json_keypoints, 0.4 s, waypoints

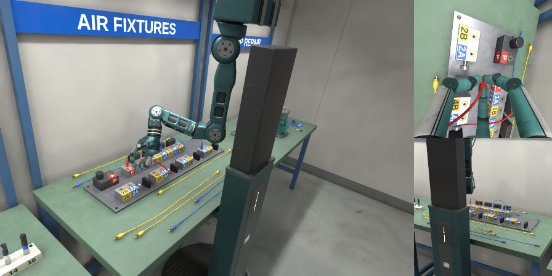R 303 232 122, 30 32 -90, 92 -33 19, 7, tips 0 -11 150, 9 5 150, -11 7 151. Base. Camera -462 875 730, 50 -76 -41, -80 -59 12
{"arm": {"points": [266.3, 193.1, 229.6, 290.4, 236.0, 119.3, 314.9, 227.2, 124.5], "thumb": [0.0, -10.7, 150.1], "index": [9.4, 5.4, 150.4], "middle": [-11.4, 6.6, 151.0]}, "base": [0.0, 0.0, 0.000]}

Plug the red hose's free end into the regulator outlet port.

{"arm": {"points": [297.1, 260.8, 315.3, 298.8, 310.8, 203.3, 336.8, 277.5, 200.4], "thumb": [0.0, 14.8, 132.6], "index": [-24.7, -13.6, 119.4], "middle": [24.7, -13.5, 118.0]}, "base": [0.2, 0.0, 0.000]}
